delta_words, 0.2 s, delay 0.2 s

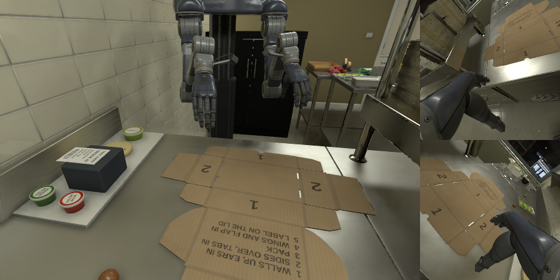R -2 266 672, 0 100 0, 5 0 -100, 96, tips 15 -12 123, 21 106 124, 4 106 125, -13 107 122, -28 104 102. L 322 260 844, 0 100 0, -22 0 97, 96, tips 15 12 123, 21 -106 124, 4 -106 125, -13 -107 122, -28 -104 102. Base. Camera 404, 0 46 89, 100 0 0

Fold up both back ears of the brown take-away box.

R left 1 up 1 away 2 tipaway 0 L left 1 up 1 away 2 tipaway 0 B541513445
